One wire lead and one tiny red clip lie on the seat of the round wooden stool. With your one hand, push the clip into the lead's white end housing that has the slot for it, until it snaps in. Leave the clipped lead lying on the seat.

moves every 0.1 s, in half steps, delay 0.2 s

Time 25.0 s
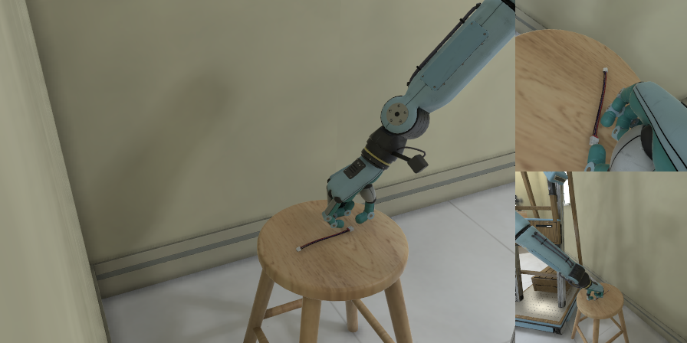C531 R539673484500600501408500460013t517527607i517567608m506543574r490540566l479539559e631555494

hold
hold
hold
hold
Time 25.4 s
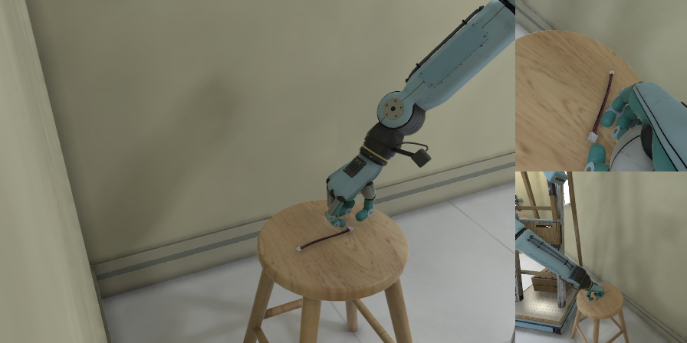C531 R539673485500600500409500457013t517527607i517567608m506543574r490540566l479539559e632556494

R500498497
R498498496
hold
hold
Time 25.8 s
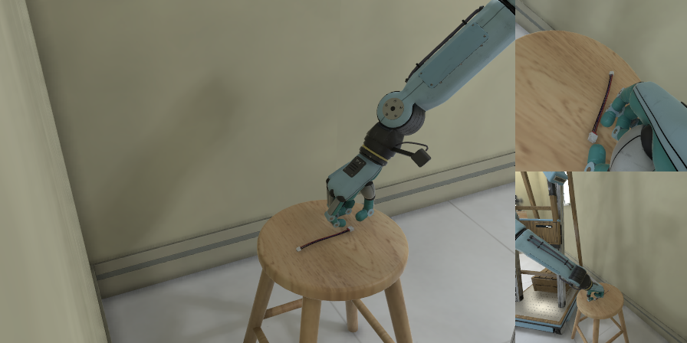C531 R539673485500600500409500458013t517527607i517567608m506543574r490540566l479539559e632556494

hold
R499508494
R496516492
R496520492
R498516496
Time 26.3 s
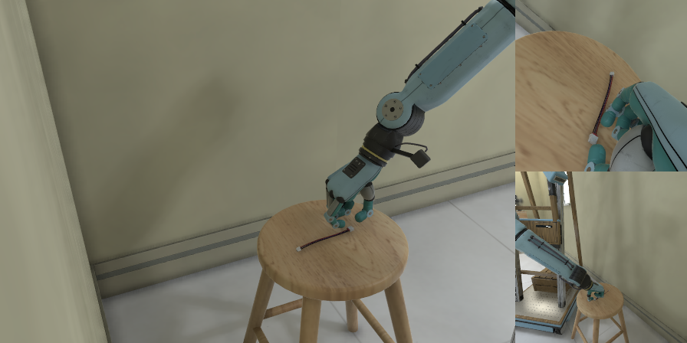C531 R539675484500600500409500458013t517527607i517567608m506543574r490540566l479539559e631557494

R500510497
R500506500
hold
hold
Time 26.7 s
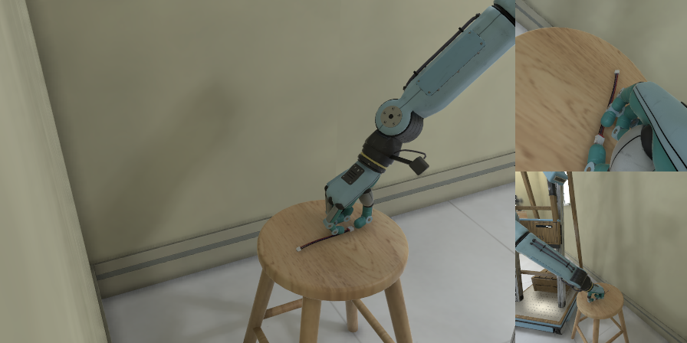C531 R538677483500600500409500457013t517527607i517567608m506543574r490540566l479539559e630559494

R501500498
hold
hold
hold
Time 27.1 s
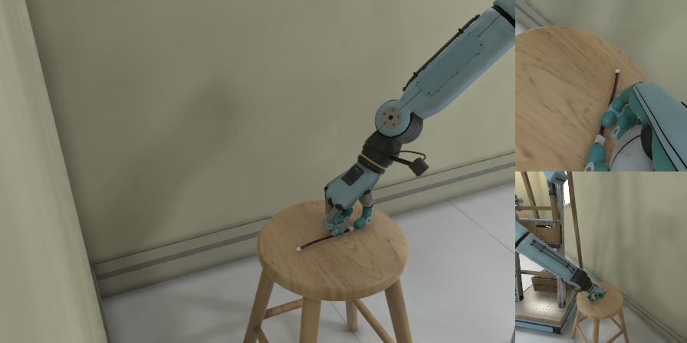C531 R538677483500600500409500457013t517527607i517567607m506543574r490540566l479539559e630560494

Ri500500501
hold
hold
hold
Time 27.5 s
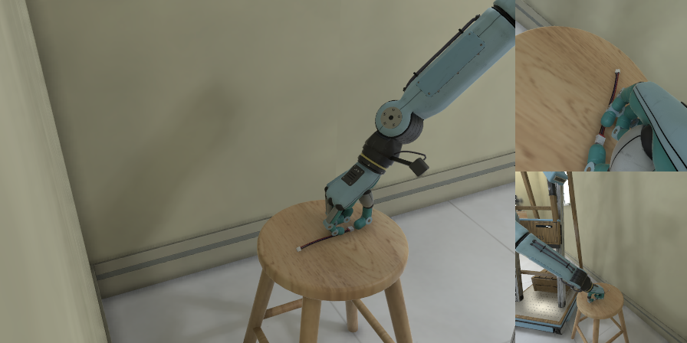C531 R538677483500600500409500458013t517527607i517566607m506543574r490540566l479539559e630560494

Rt500503500i500497501
Rt500505500i500495500
hold
Ri500495500
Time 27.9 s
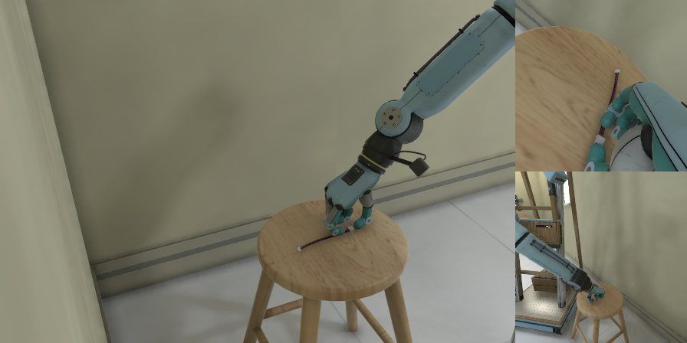C531 R538677483500600500409500458009t517529607i518564608m506543574r490540566l479539559e630560494

Rt500497499i500495500
Rt500497500
Ri500495500
Ri500495500
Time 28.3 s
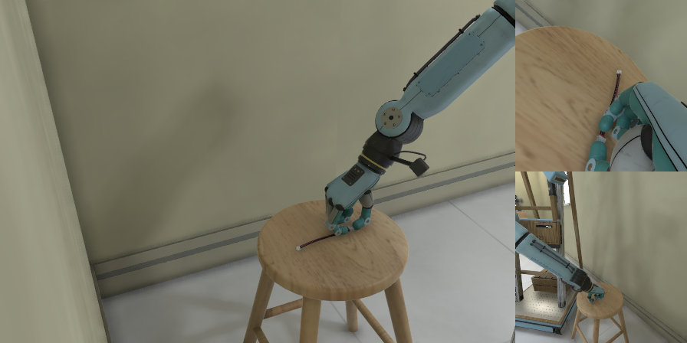C531 R538677483500600500409500457007t517529606i518559608m506543574r490540566l479539559e630560494

hold
Ri500496500
Rt500502499i500499500
Rt501506498i501497498m500500499r500500498l500500499
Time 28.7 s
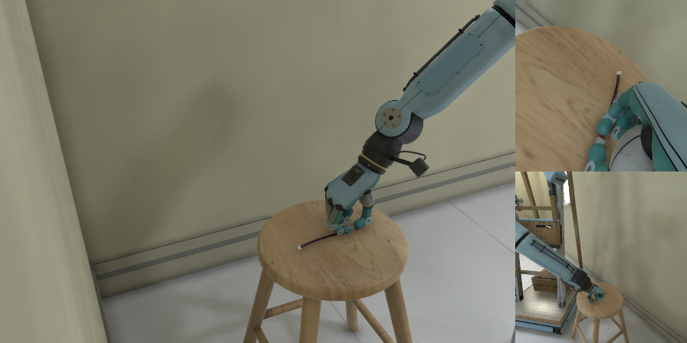C531 R538677483500600500409500457005t517528607i519554608m506543574r490540566l479539559e630560494

Rt501509497i501495497m500500497r500500497l501500497
Rt501506498
Rt500505498i501493497m500500497r500500497l501501497
Rt500505497m500500497r500500497
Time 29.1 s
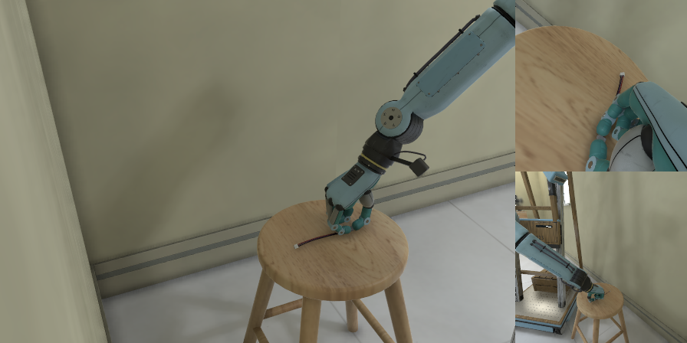C531 R539677484500600500409500458000t518533606i519554607m506543571r490540563l479539557e630560494

Rt500506496i502492495m500500497l500500498
Ri502492495m500500497r500500497l500500498
hold
Rt500505497m500500497r500501497l500501498
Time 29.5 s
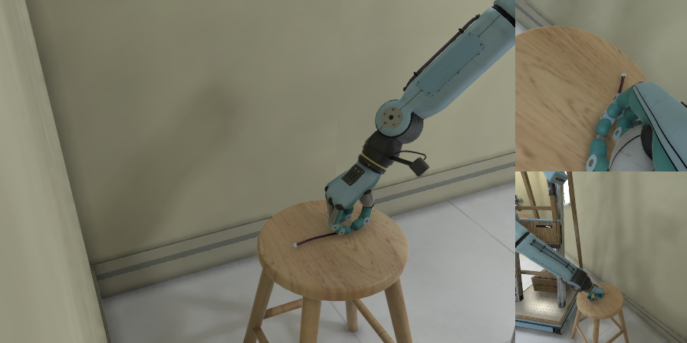C531 R539677484500600500409500458000t518534606i521554608m506543568r491540560l479539554e630560494

hold
R501498498t500503498i499495497m500500499r500500499
R501496498t500501500i500499500m500500501r500499501l500499501
R501492498t500499500i501500500m500500502
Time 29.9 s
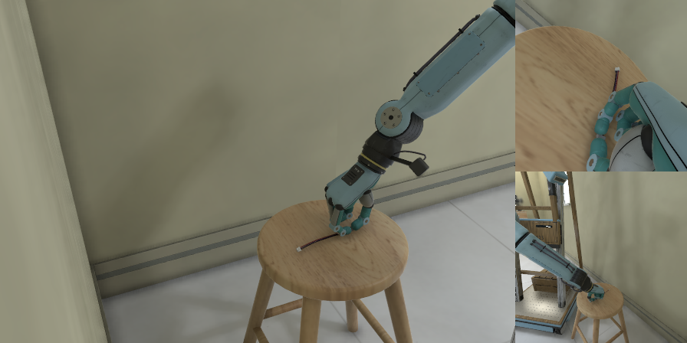C531 R538677484500600500409500458000t518534606i521554608m506543565r491541557l479540552e630560494

R500490500i501501500
R498486499t500498500
R498480499t500497500i499504500m500500502r500500502l500500501
R501470498502502504500t499494501i498509500m500500504l500500503
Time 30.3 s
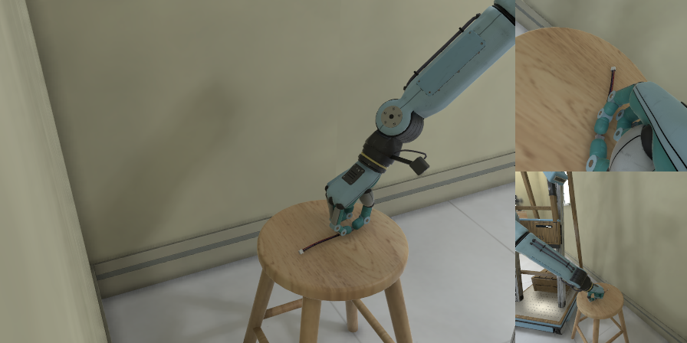C531 R539676483500600500409500458002t518532606i522555608m506543567r491540559l479539553e631559494

R502458497506510512500t499492500i497511500m500500505r499501504l500500503
R506450495510518520500t499494501i497509500m500500505r499500504l501499503
R512446491514522525500t500498500r500500504l501499502
R517446488514526528500t500501500r500500502l500500502
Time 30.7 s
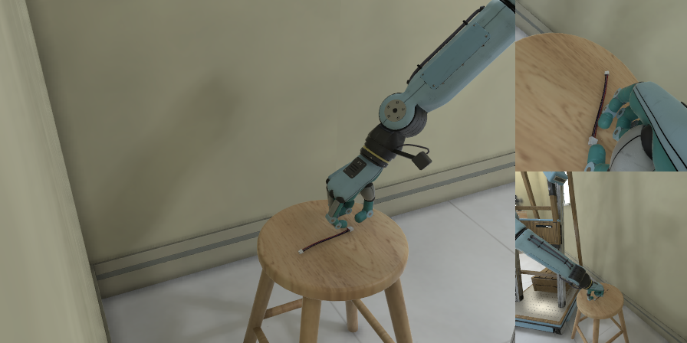C531 R539671483495600503408497461014t517525607i519566608m506543572r490540563l479539557e633554494

R520450483516526529500t500502499r500500502
R523456482514526528500l500500501
R522464484513522522500l500500501
R518474489510516517500
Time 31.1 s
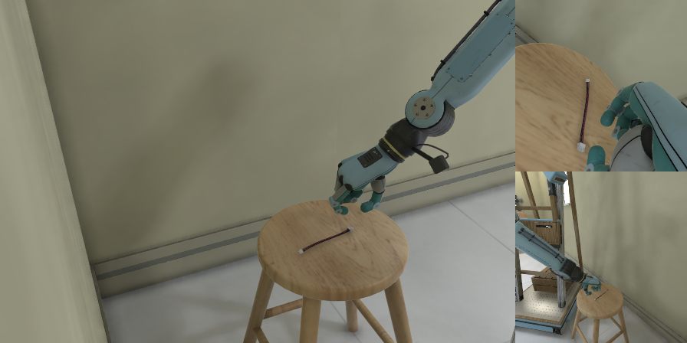C531 R541663482481597512405485474014t517526606i518567608m506543574r490540565l478539559e640547495

R512484491
R506492495504504505500
hold
hold
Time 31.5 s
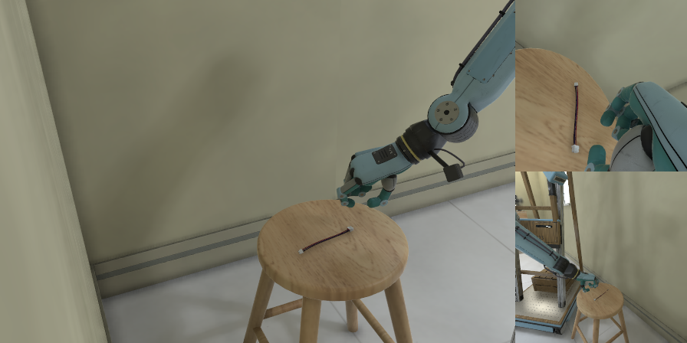C531 R543660480475595518404479480014t517526606i518567608m506543574r490540566l478539559e643545495

hold
hold
hold
hold
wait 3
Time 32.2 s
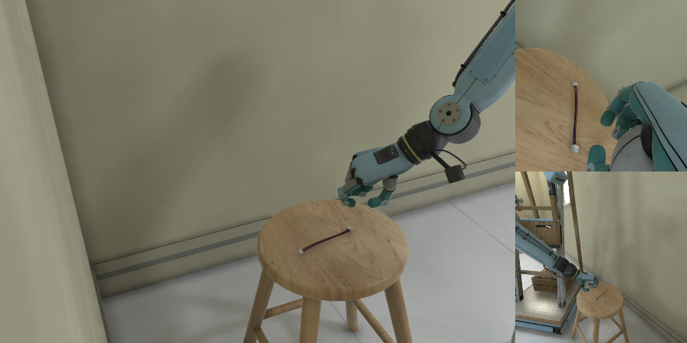C531 R543660480475595518404479480014t517526606i518567608m506543574r490540566l478539559e643545495

hold
hold
hold
hold
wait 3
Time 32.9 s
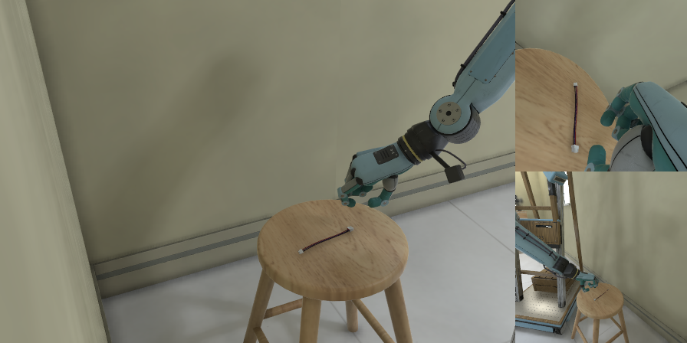C531 R543660480475595518404479480014t517526606i518567608m506543574r490540566l478539559e643545495

hold
hold
hold
hold
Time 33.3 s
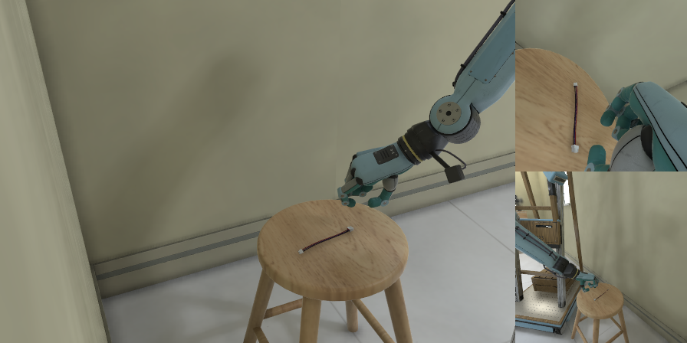C531 R543660480475595518404479480014t517526606i518567608m506543574r490540566l478539559e643545495

done
